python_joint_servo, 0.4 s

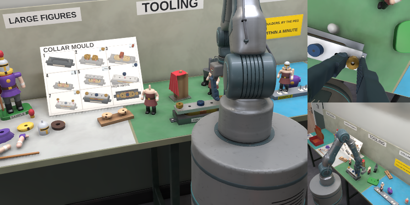R joints 28 27 134 -1 18 164, 364 -182 72, 0 -1 -100, -21 -98 1, 27. Torso joints 193. Base. Camera -647 600 691, 81 -37 -45, -44 -90 -5
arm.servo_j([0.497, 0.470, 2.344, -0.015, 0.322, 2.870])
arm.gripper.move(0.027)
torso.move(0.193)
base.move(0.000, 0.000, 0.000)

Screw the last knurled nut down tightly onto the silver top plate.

arm.servo_j([0.499, 0.472, 2.341, -0.001, 0.325, 2.854])
arm.gripper.move(0.042)
